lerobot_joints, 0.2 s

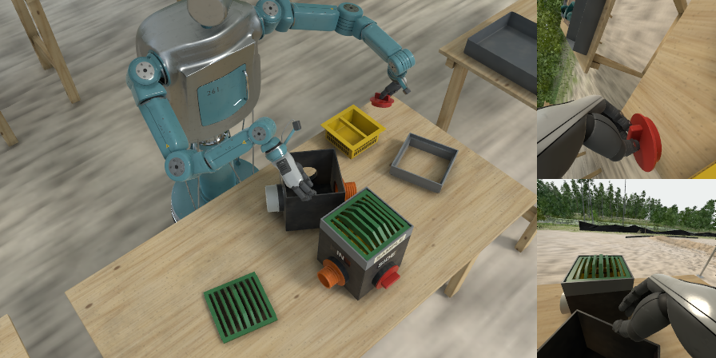R joints 64 12 -43 97 14 -89 90, 646 -45 218, 31 49 -82, 84 -54 -1, 18, tips 15 30 125, 21 63 126, 4 63 125. L joints 70 66 -60 80 63 -113 93, 435 514 109, -36 -33 -87, 9 -94 32, 7, tips 16 -33 124, 21 -54 125, 4 -55 126. Torso joints 232. Base. Camera 1303 -686 1397, -50 38 -78, 63 78 -3
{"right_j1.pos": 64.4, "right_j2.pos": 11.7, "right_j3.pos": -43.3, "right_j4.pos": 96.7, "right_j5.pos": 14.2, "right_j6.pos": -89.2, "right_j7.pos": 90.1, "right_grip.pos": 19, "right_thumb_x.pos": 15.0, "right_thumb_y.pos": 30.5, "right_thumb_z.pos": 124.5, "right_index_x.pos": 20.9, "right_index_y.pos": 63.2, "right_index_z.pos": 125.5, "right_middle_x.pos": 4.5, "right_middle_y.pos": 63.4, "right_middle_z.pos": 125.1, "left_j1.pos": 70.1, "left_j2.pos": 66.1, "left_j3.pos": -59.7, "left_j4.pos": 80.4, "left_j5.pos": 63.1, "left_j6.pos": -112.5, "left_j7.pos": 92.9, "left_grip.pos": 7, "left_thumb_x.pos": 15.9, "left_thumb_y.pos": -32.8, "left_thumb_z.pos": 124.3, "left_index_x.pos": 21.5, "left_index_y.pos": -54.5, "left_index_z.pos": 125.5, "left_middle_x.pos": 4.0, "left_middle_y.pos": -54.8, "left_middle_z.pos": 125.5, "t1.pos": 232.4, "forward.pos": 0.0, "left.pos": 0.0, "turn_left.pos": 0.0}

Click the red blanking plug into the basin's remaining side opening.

{"right_j1.pos": 64.3, "right_j2.pos": 11.7, "right_j3.pos": -43.3, "right_j4.pos": 96.6, "right_j5.pos": 14.1, "right_j6.pos": -89.1, "right_j7.pos": 90.2, "right_grip.pos": 19, "right_thumb_x.pos": 15.6, "right_thumb_y.pos": 30.3, "right_thumb_z.pos": 124.7, "right_index_x.pos": 20.9, "right_index_y.pos": 63.7, "right_index_z.pos": 126.0, "right_middle_x.pos": 4.5, "right_middle_y.pos": 63.6, "right_middle_z.pos": 125.2, "left_j1.pos": 69.7, "left_j2.pos": 70.1, "left_j3.pos": -57.3, "left_j4.pos": 87.5, "left_j5.pos": 73.9, "left_j6.pos": -109.5, "left_j7.pos": 98.4, "left_grip.pos": 0, "left_thumb_x.pos": 16.8, "left_thumb_y.pos": -48.9, "left_thumb_z.pos": 119.1, "left_index_x.pos": 20.4, "left_index_y.pos": -43.7, "left_index_z.pos": 121.3, "left_middle_x.pos": 4.2, "left_middle_y.pos": -48.2, "left_middle_z.pos": 122.6, "t1.pos": 233.0, "forward.pos": -0.1, "left.pos": 0.1, "turn_left.pos": 0.0}
